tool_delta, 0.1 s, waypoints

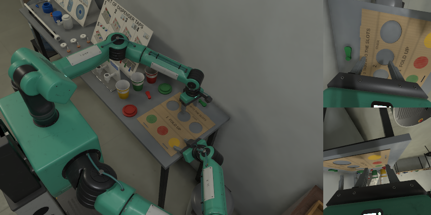R 132 1125 655, -48 62 62, -79 1 -62, 51. L 182 1136 875, 1 100 1, -79 1 -61, 68. Base. Camera 1189, 3 79 61, 100 -4 0

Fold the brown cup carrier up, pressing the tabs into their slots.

R501499500499500500500 L500468487500500499510 B500500500
